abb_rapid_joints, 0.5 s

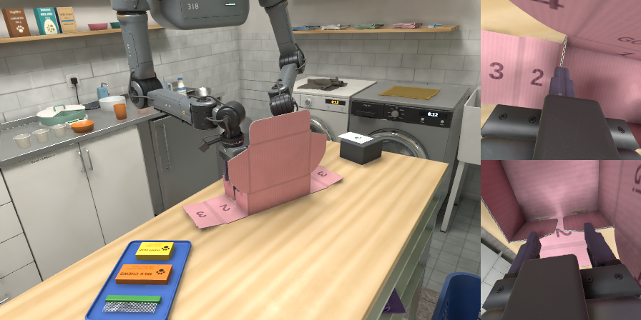R joints -7 2 -18 96 -25 -90 -45, 352 -108 85, -2 -1 -100, 100 -3 -2, 69. L joints -5 24 -47 102 15 -63 37, 374 119 77, 42 -1 -91, -2 -100 0, 0. Torso joints 688. Base. Camera 1169 -541 559, -80 45 -40, 51 86 -6
T_ROB_R: MoveAbsJ [-6.6,2.0,-17.8,96.1,-25.4,-90.3,-44.9], vmax, fine, tool0;
T_ROB_R: g_MoveTo 68.9;
T_ROB_L: MoveAbsJ [-5.0,24.3,-47.0,101.7,15.1,-63.0,36.7], vmax, fine, tool0;
T_ROB_L: g_MoveTo 0.0;
Set_torso [687.6];
Set_base [0.0,0.0,0.0];

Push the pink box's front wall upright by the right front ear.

T_ROB_R: MoveAbsJ [-6.6,3.1,-18.7,94.7,-25.1,-87.7,-44.3], vmax, fine, tool0;
T_ROB_R: g_MoveTo 47.9;
T_ROB_L: MoveAbsJ [-8.3,24.8,-40.6,106.8,9.4,-66.7,36.7], vmax, fine, tool0;
Set_base [-0.1,0.1,0.0];
